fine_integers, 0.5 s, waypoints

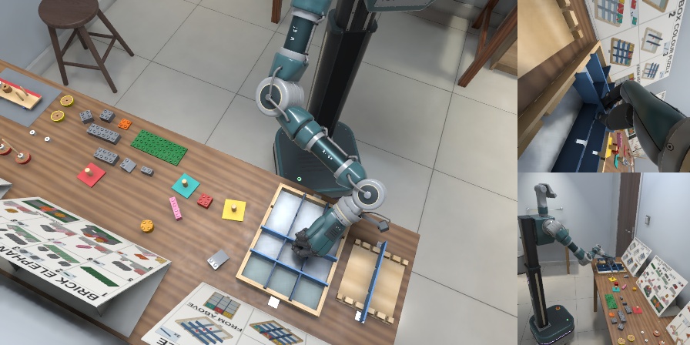R 575 -254 32, -22 -56 -80, 88 -47 8, 0, tips 15 41 124, 24 54 126, 6 55 125, -10 43 56, -22 42 51. Base. Camera 816 -410 901, -46 7 -89, 9 100 3
57482,-25358,3192,22996,13354,-6969,0,1483,4063,12394,2356,5430,12558,637,5498,12486,-1029,4279,5569,-2191,4176,5062,0,0,0

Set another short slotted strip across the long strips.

57423,-25327,2642,22981,13357,-6961,0,1527,4208,12346,2333,5331,12499,612,5435,12421,-1052,4307,5561,-2116,4097,5102,0,3,-2
